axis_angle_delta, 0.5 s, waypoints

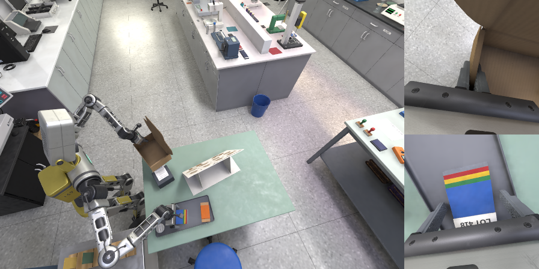R 285 -535 20, 21 -18 -96, -64 -76 0, 107. L 450 6 158, 47 -4 -88, -6 -100 2, 9. Base. Camera 291 -778 1241, 38 41 -83, 72 -69 -1

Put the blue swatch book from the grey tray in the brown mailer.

right position: 0.0 0.0 0.0; gripper: 8.6
left position: 0.0 0.0 0.0; rotation: -1.00 -0.04 -0.02 0.2; gripper: 0.0
base: 0.0 0.0 0.0
